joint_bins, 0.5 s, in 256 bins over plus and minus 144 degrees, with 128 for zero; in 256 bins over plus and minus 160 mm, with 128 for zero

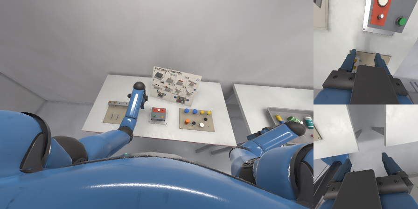R joints 60 27 76 0 -103 -60, 336 -661 150, 0 0 -100, 0 -100 0, 94. L joints -6 18 85 0 -103 -85, 544 168 125, 0 0 -100, -100 2 0, 58. Torso joints 834. Base. Head 6 59. Camera 98 7 894, 51 5 -86, 10 -99 0

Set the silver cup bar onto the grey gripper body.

128 128 128 128 128 128 255 140 131 120 128 133 115 157 128 128 128 128 128 128
